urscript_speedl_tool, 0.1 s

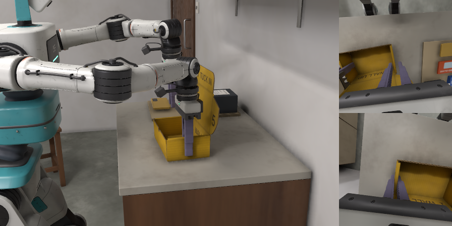R 47 467 1071, 1 100 -3, -21 3 98, 9. L 7 371 1280, 3 99 11, -19 -10 98, 22. Base. Camera 1337, -1 31 95, 100 2 0

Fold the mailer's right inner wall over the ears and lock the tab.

speedl(in_tool([0.001, 0.003, 0.027, 0.00, 0.00, 0.00]), a=5) # right
rq_move(245) # right
speedl(in_tool([-0.055, -0.065, -0.090, 0.45, -0.29, -0.08]), a=5) # left
rq_move(211) # left
set_base([0.000, 0.000, 0.00])
